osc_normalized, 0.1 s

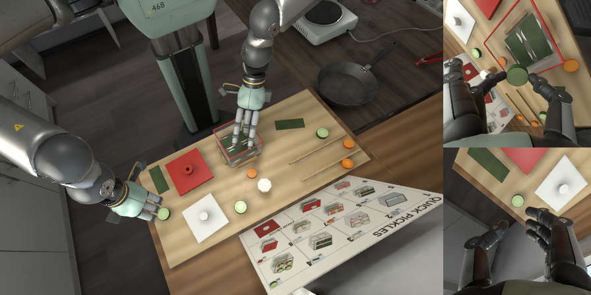R 548 -330 163, 0 1 -100, 67 74 0, 30, tips 0 -25 145, 23 23 147, 0 23 147, -23 23 147. L 455 47 147, 27 -24 -93, -70 62 -36, 37, tips 0 29 145, 23 -92 138, 0 -26 146, -23 -92 138. Base. Camera 777 -138 761, -43 11 -90, 44 89 -10

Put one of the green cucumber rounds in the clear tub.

[0.000, 0.000, 0.000, 0.000, 0.000, 0.000, 0.52, 0.000, 0.000, 0.000, 0.000, 0.000, 0.000, 0.000, 0.000, 0.000, 0.000, 0.000, 0.000, 0.011, -0.093, -0.106, -0.023, -0.019, -0.016, 0.66, 0.000, 0.000, 0.000, 0.000, 0.000, 0.000, 0.000, 0.000, 0.000, 0.000, 0.000, 0.000, 0.000, 0.000, 0.000]
